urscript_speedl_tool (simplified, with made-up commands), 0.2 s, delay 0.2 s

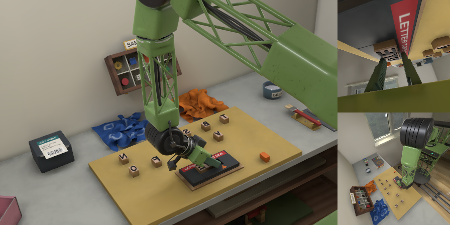R 86 884 1120, 62 70 36, -50 0 87, 37. Base. Camera 934, -4 52 85, 100 7 0

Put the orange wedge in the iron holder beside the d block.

speedl(in_tool([-0.075, -0.014, -0.030, 0.00, 0.00, 0.00]), a=5)
rq_move(147)
set_base([0.000, 0.000, 0.00])
